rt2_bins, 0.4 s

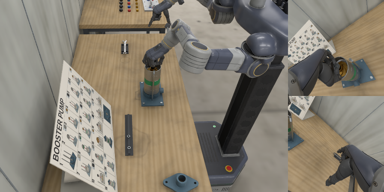R 397 -320 253, 0 0 -100, 100 9 0, 72, tips 15 -12 123, 15 105 124, 6 43 74, -10 40 66, -21 39 60. L 461 2 196, -1 0 -100, -99 -14 1, 7, tips 18 -31 106, 18 -61 107, 7 -45 63, -10 -42 56, -22 -41 51. Base. Camera 588 984 959, -6 -71 -70, -100 7 2

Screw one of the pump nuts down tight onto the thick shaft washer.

0 128 128 128 128 128 128 64 128 128 128 128 128 128 128 128 128 128 128 128 128 128 128 117 120 129 128 128 128 235 128 128 128 128 127 128 128 128 130 128 128 129 128 128 128 128 128 128
